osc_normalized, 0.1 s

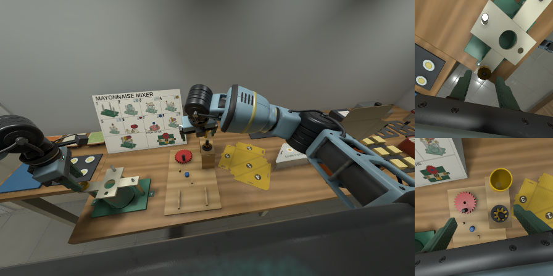R 517 -33 194, 36 2 -93, 9 -100 2, 109. L 386 378 166, 0 0 -100, -92 -39 0, 46. Base. Head -8 44. Camera 100 -12 581, 71 -10 -70, -14 -99 0

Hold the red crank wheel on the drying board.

[0.058, 0.113, -0.045, 0.000, 0.000, 0.000, -0.98, 0.000, 0.000, 0.000, 0.000, 0.000, 0.000, 0.16, 0.000, 0.000, 0.000, 0.000, 0.000]
